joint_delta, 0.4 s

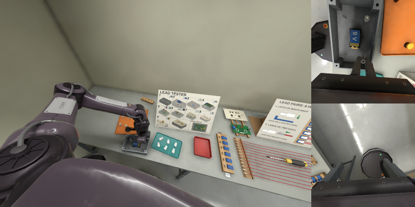R joints 65 130 -107 133 -53 -11 4, 136 -449 161, 0 0 -100, -99 12 0, 110. L joints 70 52 -109 108 -59 -22 67, 356 214 52, 0 0 -100, 97 26 0, 11. Torso joints 829. Base. Head 23 49. Camera 125 29 757, 61 26 -75, 39 -92 0

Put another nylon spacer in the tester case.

R500499499500500500500500 L493492489485519498491495 B500500500
